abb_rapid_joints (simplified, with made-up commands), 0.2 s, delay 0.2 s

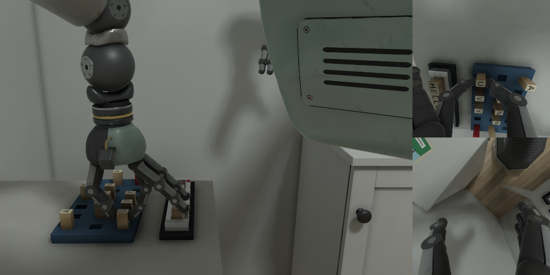R joints -8 122 7 113 -75 28 31, 412 -477 246, 0 0 -100, 0 100 0, 126, tips 0 -75 145, 23 74 147, 0 74 147, -23 74 147. L joints 100 21 -114 115 -67 1 43, 419 62 47, -2 -2 -100, 77 64 -3, 14, tips 0 16 146, 23 -103 128, 0 -16 148, -23 -103 129. Torso joints 703. Base. Camera -24 403 325, 59 -76 -27, -78 -62 1
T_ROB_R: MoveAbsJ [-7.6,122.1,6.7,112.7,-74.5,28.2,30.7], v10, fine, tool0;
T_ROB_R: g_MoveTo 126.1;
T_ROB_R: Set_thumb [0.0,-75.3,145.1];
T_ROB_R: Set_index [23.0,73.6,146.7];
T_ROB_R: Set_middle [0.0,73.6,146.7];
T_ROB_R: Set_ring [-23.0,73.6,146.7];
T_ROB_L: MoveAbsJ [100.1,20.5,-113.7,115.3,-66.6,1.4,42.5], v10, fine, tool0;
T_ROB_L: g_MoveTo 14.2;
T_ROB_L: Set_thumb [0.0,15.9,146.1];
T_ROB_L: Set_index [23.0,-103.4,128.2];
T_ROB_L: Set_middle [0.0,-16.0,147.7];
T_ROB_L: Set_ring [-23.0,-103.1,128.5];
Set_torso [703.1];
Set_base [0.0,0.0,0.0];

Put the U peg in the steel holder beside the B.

T_ROB_L: MoveAbsJ [101.0,20.7,-112.9,115.9,-67.3,2.4,43.1], v20, fine, tool0;
T_ROB_L: g_MoveTo 0.5;
T_ROB_L: Set_thumb [0.0,11.4,144.7];
T_ROB_L: Set_index [23.0,-103.4,128.1];
T_ROB_L: Set_middle [0.0,-7.0,144.7];
T_ROB_L: Set_ring [-23.0,-103.6,128.9];
Set_base [-0.1,-0.1,0.0];
